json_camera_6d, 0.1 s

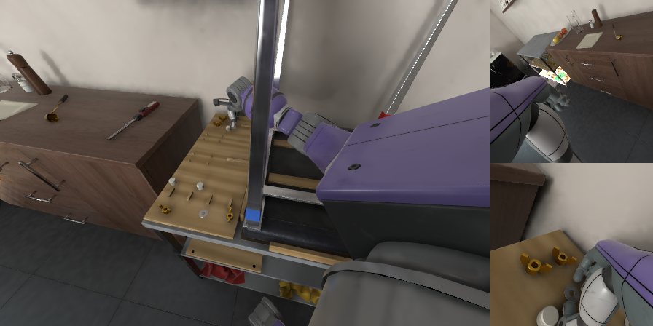R -59 -176 754, -4 70 71, -18 -71 68, 19, tips 16 23 106, 17 71 107, 6 44 74, -10 40 66. L -499 99 -175, 0 71 71, 77 46 -46, 96, tips 15 12 123, 21 -106 124, 4 -106 125, -13 -107 122. Base. Head -50 45. Camera 411, 0 -71 -71
{"right": {"position": [-0.059, -0.176, 0.754], "rotation": [-0.983, 0.101, -0.156, -0.181, -0.708, 0.682], "gripper": 0.019, "thumb": [0.016, 0.023, 0.106], "index": [0.017, 0.071, 0.107], "middle": [0.006, 0.044, 0.074], "ring": [-0.010, 0.040, 0.066]}, "left": {"position": [-0.499, 0.099, -0.175], "rotation": [0.644, -0.542, 0.540, 0.765, 0.455, -0.455], "gripper": 0.096, "thumb": [0.015, 0.012, 0.123], "index": [0.021, -0.106, 0.124], "middle": [0.004, -0.106, 0.125], "ring": [-0.013, -0.107, 0.122]}, "base": [0.000, 0.000, 0.000], "head": [-0.872, 0.787]}

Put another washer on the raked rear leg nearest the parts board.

{"right": {"position": [-0.059, -0.175, 0.755], "rotation": [-0.982, 0.102, -0.156, -0.182, -0.708, 0.683], "gripper": 0.014, "thumb": [0.018, 0.027, 0.106], "index": [0.017, 0.066, 0.107], "middle": [0.006, 0.044, 0.073], "ring": [-0.010, 0.041, 0.065]}, "left": {"position": [-0.499, 0.099, -0.175], "rotation": [0.644, -0.542, 0.540, 0.765, 0.455, -0.456], "gripper": 0.096, "thumb": [0.015, 0.012, 0.123], "index": [0.021, -0.106, 0.124], "middle": [0.004, -0.106, 0.125], "ring": [-0.013, -0.107, 0.122]}, "base": [0.000, 0.000, 0.000], "head": [-0.871, 0.787]}
